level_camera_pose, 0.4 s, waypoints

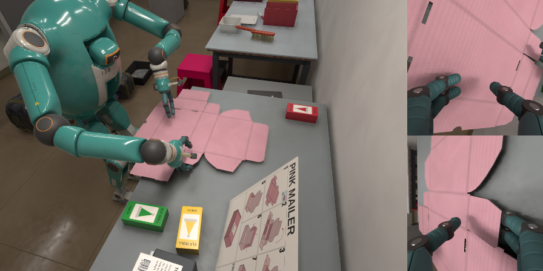R -78 688 595, 34 74 58, -9 64 -76, 45, tips 0 -31 146, 12 31 147, -12 30 147. L -168 673 821, 15 86 -48, 5 -49 -87, 45, tips 0 32 146, 12 -30 147, -12 -30 147. Base. Camera 726, -2 70 71, 100 3 0
R480672399534574558491564424045t500500500i500500500m500500500 L458668455515586452505451413045t500500500i500500500m500500500 B500500500

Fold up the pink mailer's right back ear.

Ri500499500 L474669447527584452538445425046m500499500
